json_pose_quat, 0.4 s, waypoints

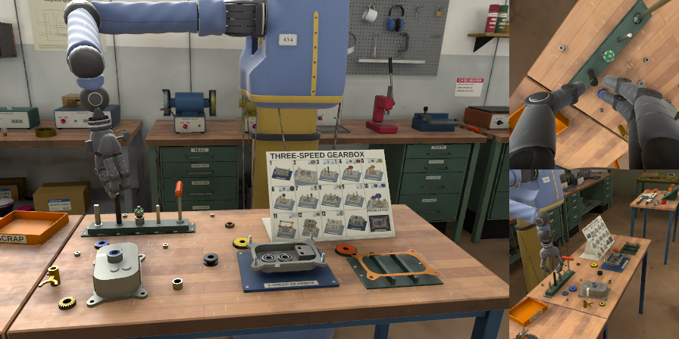R 588 -616 144, 3 11 -99, 73 68 10, 27, tips 0 -25 176, 15 24 178, -15 24 178. Base. Camera 1659 -273 552, -95 6 -31, 6 100 2
{"arm": {"position": [0.588, -0.616, 0.144], "rotation": [0.008, -0.397, -0.916, -0.058], "gripper": 0.027, "thumb": [0.000, -0.025, 0.176], "index": [0.015, 0.024, 0.178], "middle": [-0.015, 0.024, 0.178]}, "base": [0.000, 0.000, 0.000]}

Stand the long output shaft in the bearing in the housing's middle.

{"arm": {"position": [0.588, -0.617, 0.083], "rotation": [0.005, -0.397, -0.916, -0.057], "gripper": 0.028, "thumb": [0.000, -0.025, 0.177]}}
